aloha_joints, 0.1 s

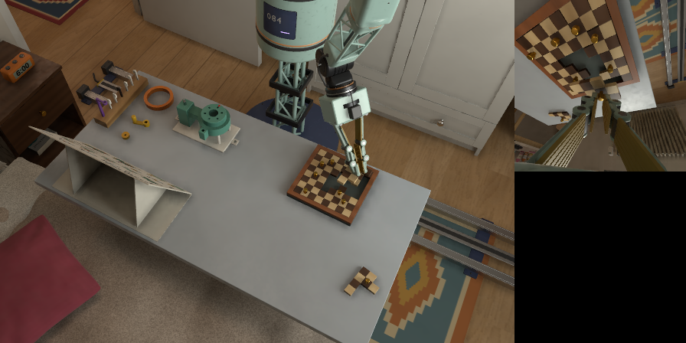R joints -41 66 142 -9 -64 -8, 476 446 107, 35 48 -80, -82 57 -1, 11. Torso joints 346. Camera 1377 594 1350, -49 -28 -83, -47 88 -1
[-0.711, 1.155, 2.472, -0.155, -1.115, -0.138, 0.06, 0.346]

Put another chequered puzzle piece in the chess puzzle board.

[-0.594, 1.180, 2.468, -0.289, -1.115, -0.230, 0.00, 0.346]
